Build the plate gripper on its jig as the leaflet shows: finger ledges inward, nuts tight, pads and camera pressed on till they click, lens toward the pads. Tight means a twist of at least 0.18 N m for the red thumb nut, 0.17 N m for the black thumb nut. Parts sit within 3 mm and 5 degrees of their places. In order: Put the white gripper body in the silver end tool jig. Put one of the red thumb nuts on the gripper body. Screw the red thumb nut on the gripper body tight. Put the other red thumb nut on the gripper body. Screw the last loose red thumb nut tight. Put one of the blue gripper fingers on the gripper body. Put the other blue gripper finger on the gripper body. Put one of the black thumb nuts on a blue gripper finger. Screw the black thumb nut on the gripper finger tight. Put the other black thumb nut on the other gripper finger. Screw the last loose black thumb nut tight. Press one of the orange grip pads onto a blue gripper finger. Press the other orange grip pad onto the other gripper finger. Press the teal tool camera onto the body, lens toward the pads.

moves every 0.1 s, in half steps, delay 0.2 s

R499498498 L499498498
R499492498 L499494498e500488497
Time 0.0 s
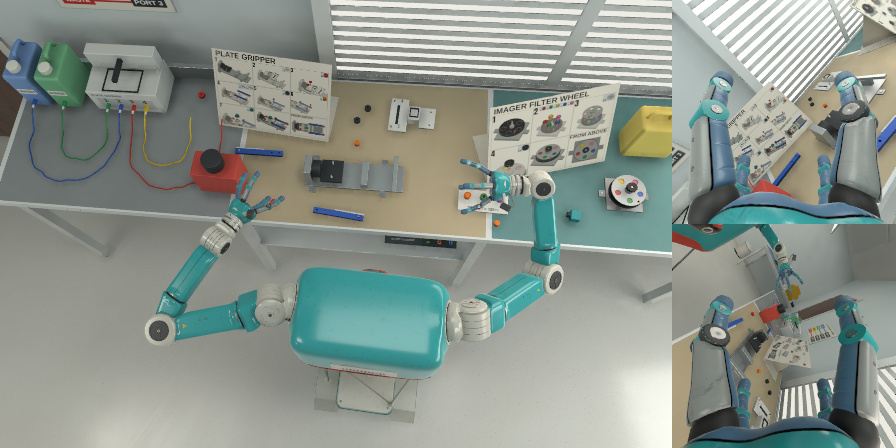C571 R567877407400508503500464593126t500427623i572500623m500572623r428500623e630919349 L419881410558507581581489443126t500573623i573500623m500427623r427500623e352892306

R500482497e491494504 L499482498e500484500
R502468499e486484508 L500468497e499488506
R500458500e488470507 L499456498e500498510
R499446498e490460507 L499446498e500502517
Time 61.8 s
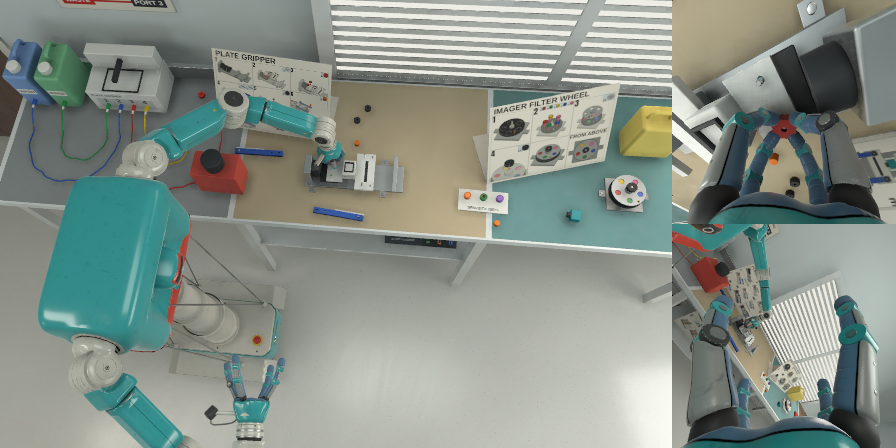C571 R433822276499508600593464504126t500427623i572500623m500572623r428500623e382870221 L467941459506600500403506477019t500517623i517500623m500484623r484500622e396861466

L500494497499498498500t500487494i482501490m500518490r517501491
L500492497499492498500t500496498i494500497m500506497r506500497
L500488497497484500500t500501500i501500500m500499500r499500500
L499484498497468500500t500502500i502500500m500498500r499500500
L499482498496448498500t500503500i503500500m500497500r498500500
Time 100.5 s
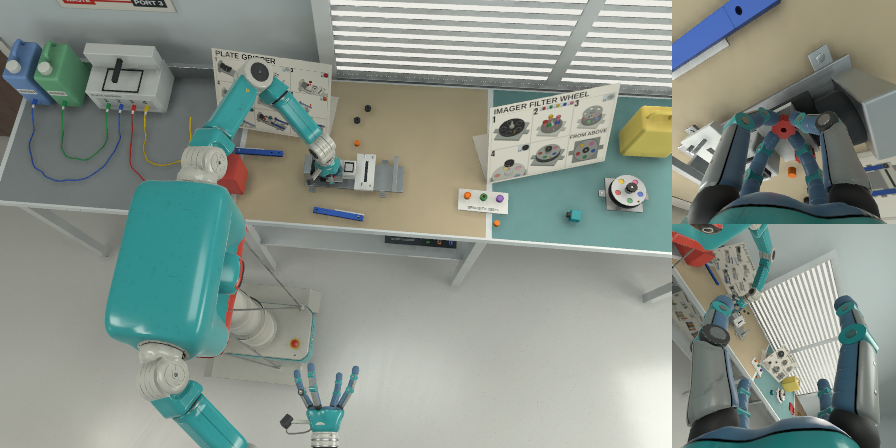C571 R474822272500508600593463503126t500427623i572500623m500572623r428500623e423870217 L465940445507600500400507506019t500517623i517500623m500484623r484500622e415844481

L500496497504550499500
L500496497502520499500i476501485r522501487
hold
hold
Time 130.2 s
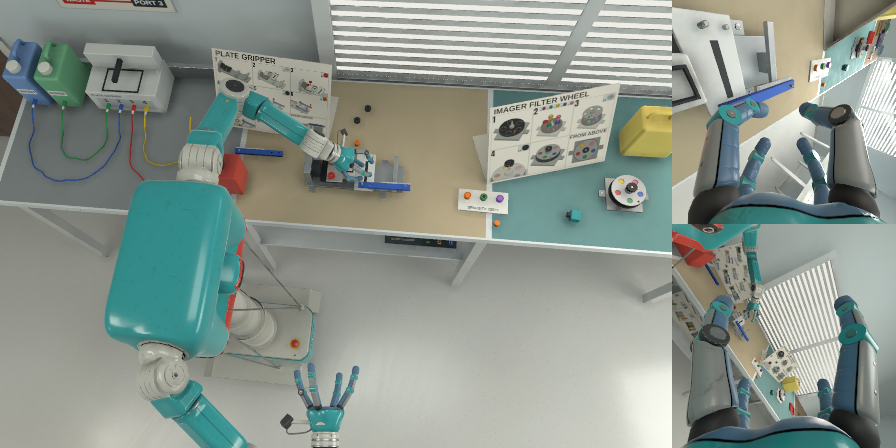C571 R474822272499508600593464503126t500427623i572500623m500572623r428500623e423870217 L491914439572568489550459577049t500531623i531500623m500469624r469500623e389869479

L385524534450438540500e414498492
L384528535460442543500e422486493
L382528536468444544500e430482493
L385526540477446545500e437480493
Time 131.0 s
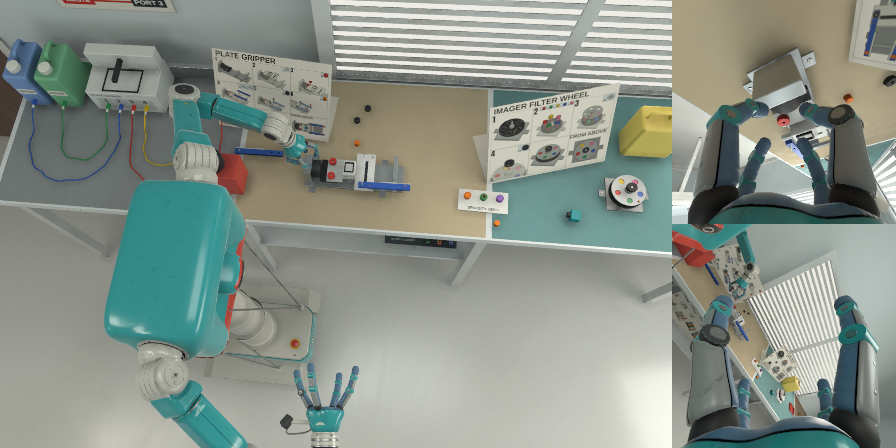C571 R474822272500508600593463503126t500427623i572500623m500572623r428500623e423870217 L440925456529596495468514594049t500531623i531500623m500469624r469500623e355864474

L405532557500462533500e464480489
L424536555502472526500
L444538552502480519500
L466536541501488512500
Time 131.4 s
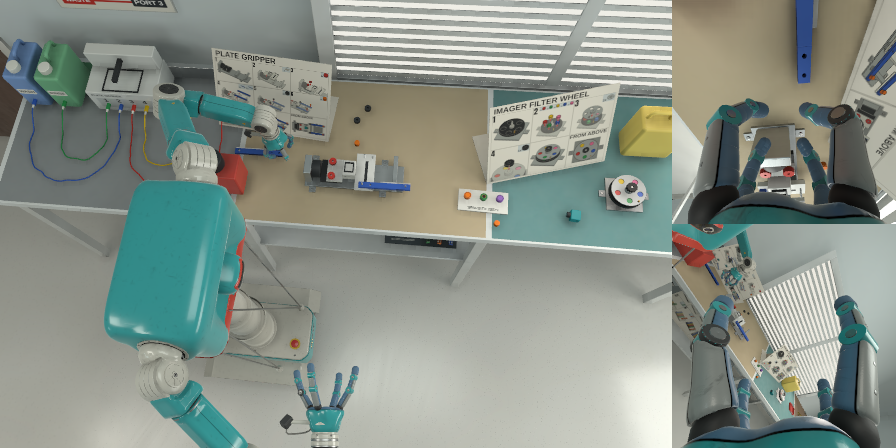C571 R474822272500508600593463503126t500427623i572500623m500572623r428500623e423870217 L419932467506600499440504580049t500531623i531500623m500469624r469500623e347860472

L483528530
L493514518501498502500
L496504505
hold
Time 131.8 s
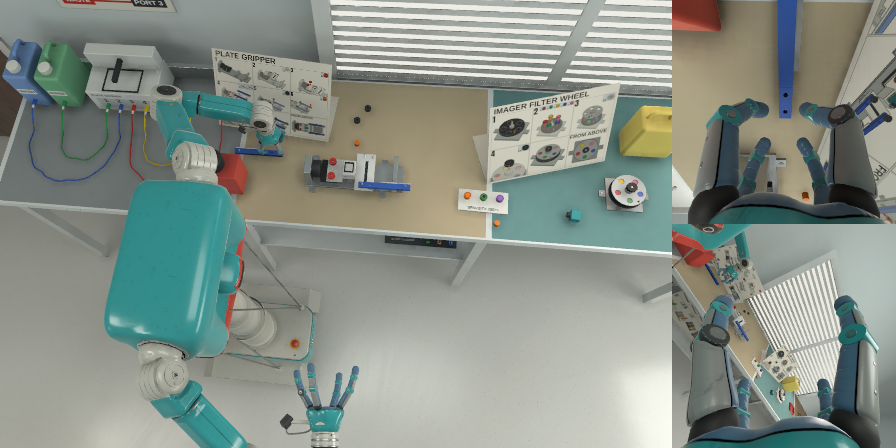C571 R474822272500508600593463503126t500427623i572500623m500572623r428500623e423870217 L414938474500600500436500576049t500531623i531500623m500469624r469500623e346861471

hold
hold
L500512500500502500500
L500526500
L500536500500502500500
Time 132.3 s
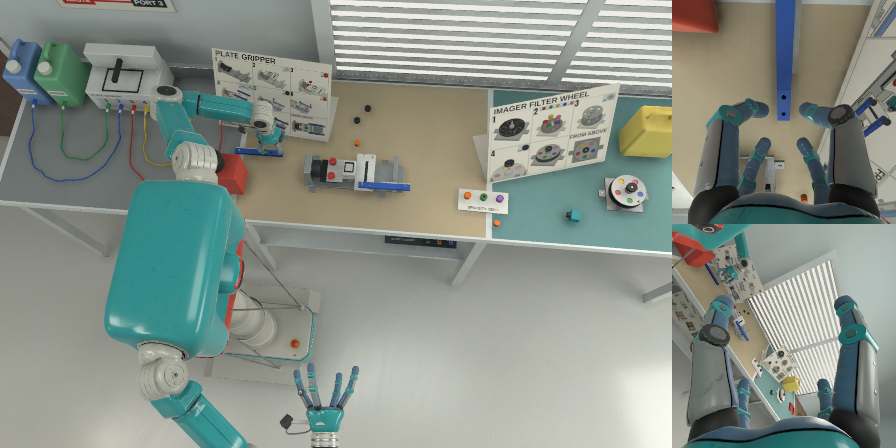C571 R474822272500508600593463503126t500427623i572500623m500572623r428500623e423870217 L414939474500600500436500576049t500531623i531500623m500469624r469500623e346861471

L500540500
L500538500
L500534500
L500526500
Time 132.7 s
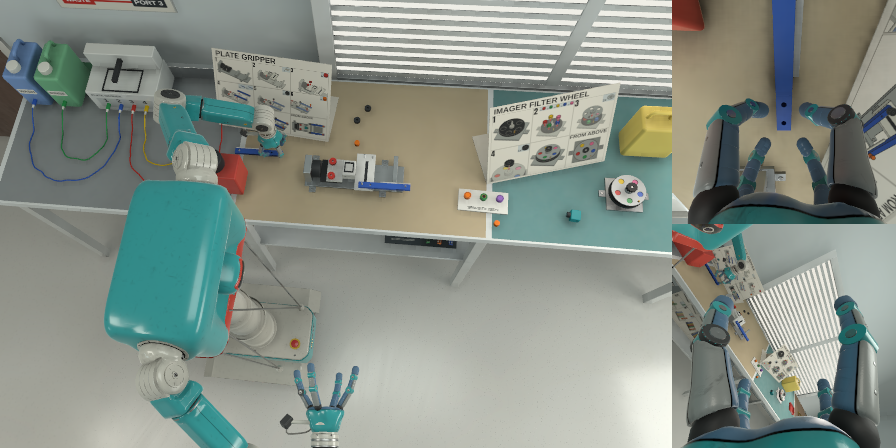C571 R474822272500508600593463503126t500427623i572500623m500572623r428500623e423870217 L414947474500600500437500577049t500531623i531500623m500469624r469500623e348866470

L500518500
hold
L500500500
hold
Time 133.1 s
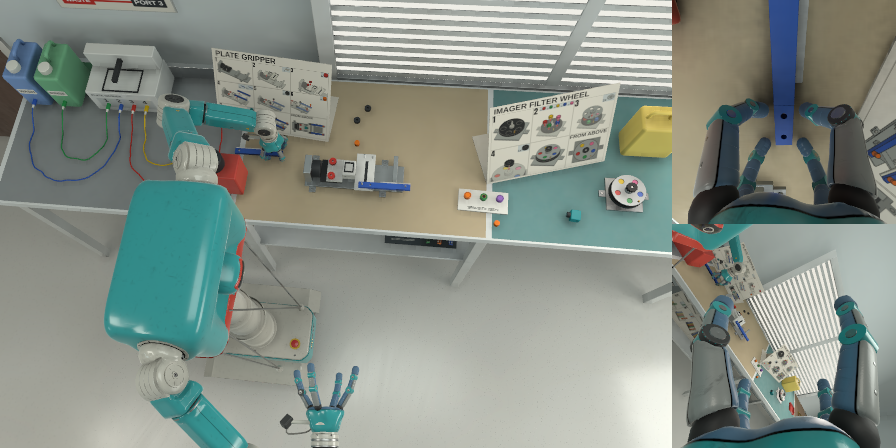C571 R474822272500508600593463503126t500427623i572500623m500572623r428500623e423870217 L414953474500600500436500577049t500531623i531500623m500469624r469500623e349869469

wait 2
Lt500494499i496500500m500506499r505500500
hold
Lt500495500i496500500m500506500r505500500
Lt500496500i496500500m500505500r505500500
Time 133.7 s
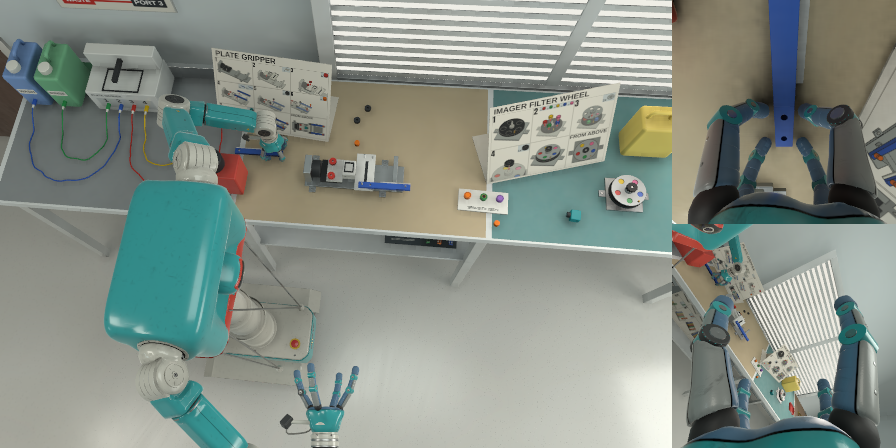C571 R474822272500508600593463503126t500427623i572500623m500572623r428500623e423870217 L414953474500600500436500577041t500527623i528500623m500472623r472500623e349869469

Lt500496500i496500500m500505500r505500500
Lt500496500i496500500m500505500r505500500
Lt500496500i496500500m500505500r505500500
Lt500501500i496500500m500500499r505500500
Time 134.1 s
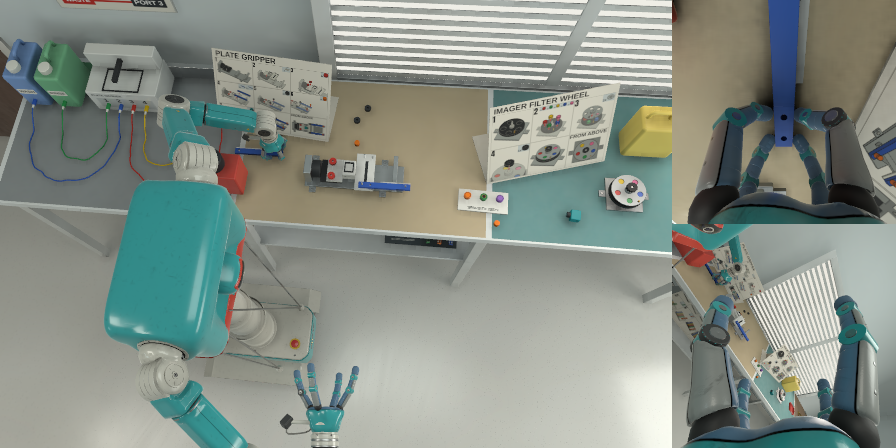C571 R474822272500508600593463503126t500427623i572500623m500572623r428500623e423870217 L414953474500600500437500577031t500522623i524500623m500478623r478500623e349869469

Li496500500r500500499
Lt500494497i493500497m500510496r508500496
Lt500483493i479500489m500524489r522500488
Lt500476487i469500480m500533480r533500479
Lt500476486i468500478m500534477r534500477
hold
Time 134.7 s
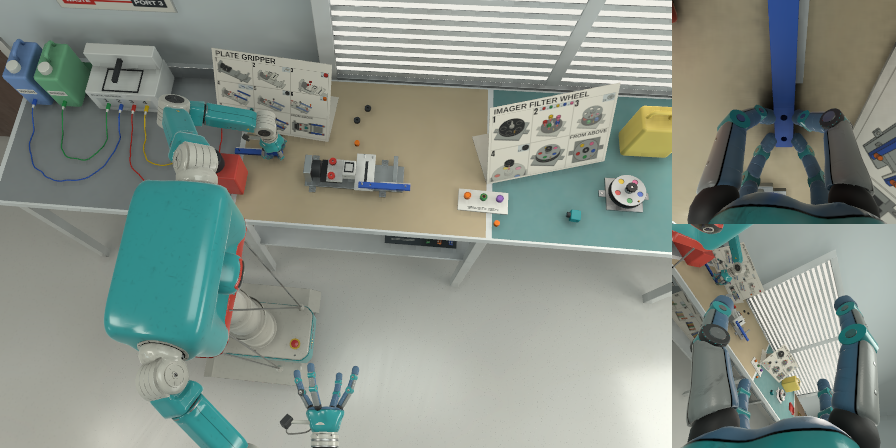C571 R474822272500508600593463503126t500427623i572500623m500572623r428500623e423870217 L414953474500600500437500577025t500519622i520500622m500480622r480500622e349869469

Lr533500478
Lt500478487
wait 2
L502478499
L505458496499502498500
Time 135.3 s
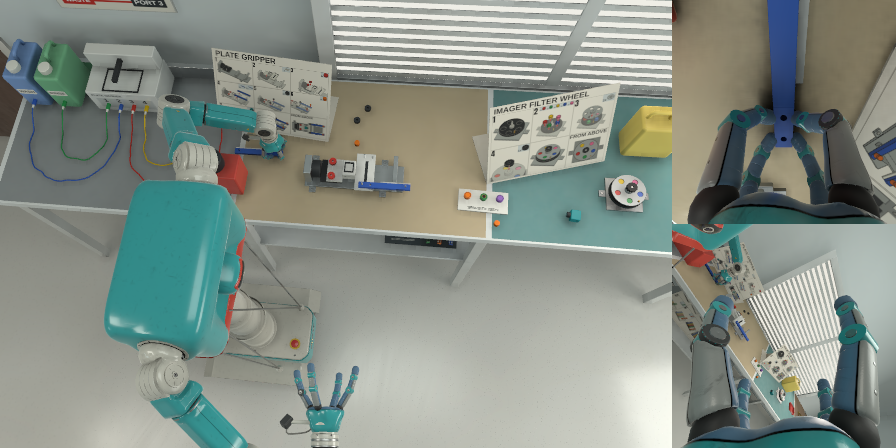C571 R474822272500508600593463503126t500427623i572500623m500572623r428500623e423870217 L414953474500600500437500577025t500519622i520500622m500480622r481500622e349869469

L521444492500510493500
L539436485504518485500
L563430480506532475500e505474516
L579428478509546466500e508474517
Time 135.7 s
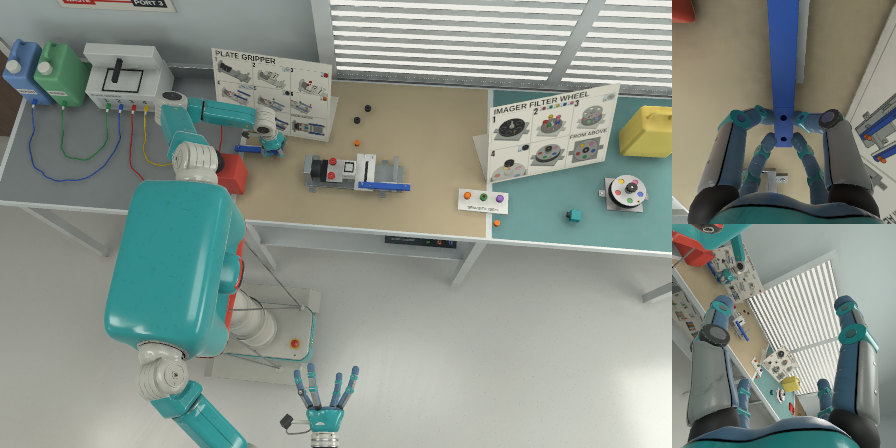C571 R474822272500508600593463503126t500427623i572500623m500572623r428500623e423870217 L418944473504600500440502580025t500519622i520500622m500480622r481500622e348864471

L592428476514556459500e511482514
L595428473520560457500e518488514
L596428475529562458500e525490516
L599428475536566458500e532488519
